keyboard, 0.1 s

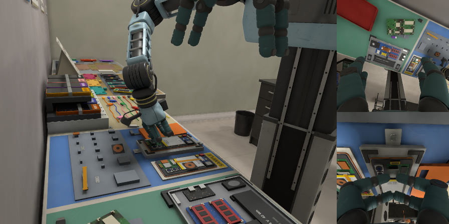R 1 326 679, 34 93 16, -43 0 90, 9, tips 19 -12 109, 19 13 109, -19 7 106, -19 -7 106. L 73 6 321, 0 100 0, -70 0 71, 112, tips 19 66 131, 19 -66 131, -19 -66 131, -19 66 131. Base. Camera 356, 2 32 95, 100 -7 0

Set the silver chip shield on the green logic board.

R> f1 x9
